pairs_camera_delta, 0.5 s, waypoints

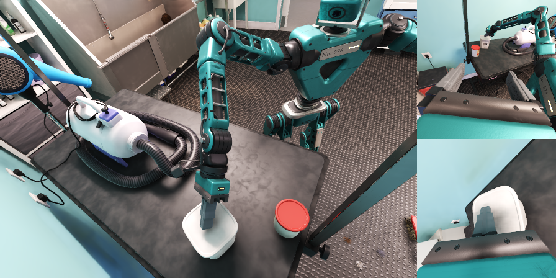R -5 212 480, -12 99 9, -44 -13 89, 0. L 609 -256 481, -78 62 7, -43 -62 66, 94. Camera 637, -15 -64 -76

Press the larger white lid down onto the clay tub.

R: position x=+1 y=-1 z=+1 rotation rx=+0.0 ry=+0.0 rz=+0.0 grip=+1 | L: position x=+0 y=+0 z=+0
